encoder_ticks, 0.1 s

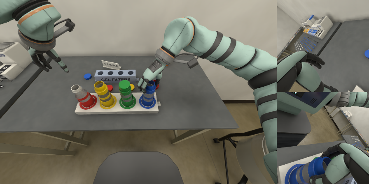R joints 88 52 -54 107 -88 93 106, 408 -45 146, 0 0 -100, -50 87 0, 43, tips 13 10 104, 18 64 105, 3 66 105. L joints 147 77 -123 118 -127 124 -89, 450 310 210, 0 0 -100, -18 -98 0, 63, tips 13 -1 104, 18 -77 105, 3 -77 106. Torso joints 191. Base. Head 0 43. Camera 173 1 440, 59 0 -81, 0 -100 0
3044,2643,1429,3265,1041,3107,3251,43,13,10,104,18,64,105,3,66,105,3716,2919,650,3390,606,3459,1037,63,13,-1,104,18,-77,105,3,-77,106,191,0,0,2048,2048,2538

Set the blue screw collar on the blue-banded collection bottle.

3043,2642,1429,3265,1042,3106,3251,46,13,8,104,18,67,105,3,68,105,3717,2920,650,3392,606,3460,1038,63,13,-2,104,18,-77,105,3,-77,106,191,0,0,2048,2048,2538
